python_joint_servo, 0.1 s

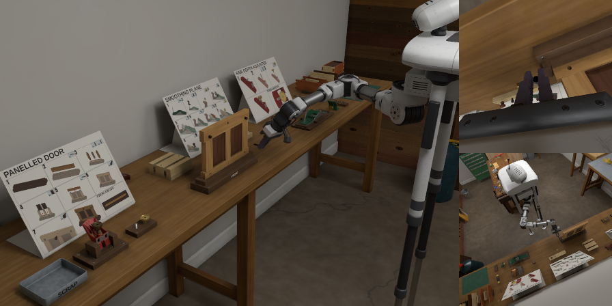R joints 37 92 -96 113 -124 75 -89, 795 161 79, 56 4 -83, 11 99 12, 10. Torso joints 667. Base. Camera -194 1904 931, 51 -76 -41, -83 -55 0
arm.servo_j([0.639, 1.599, -1.677, 1.965, -2.166, 1.306, -1.561])
arm.gripper.move(0.010)
torso.move(0.667)
base.move(0.000, 0.000, 0.000)

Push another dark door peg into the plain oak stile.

arm.servo_j([0.565, 1.630, -1.722, 1.975, -2.191, 1.351, -1.580])
arm.gripper.move(0.000)
